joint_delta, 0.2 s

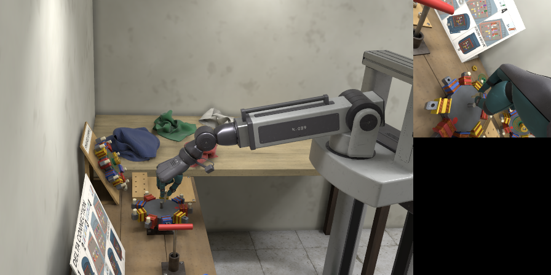R joints 18 78 14 3 -38 -29, 619 -182 145, 1 -26 -97, 100 7 0, 0, tips 15 39 122, 16 61 122, 7 32 71, -8 28 64, -17 31 56. Torso joints 715. Base. Camera 1131 1182 986, -39 -83 -40, -91 40 7

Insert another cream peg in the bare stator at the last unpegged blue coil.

R426487496347502736500t502515494i502486496m500500500r500500498l501500501 B500500500
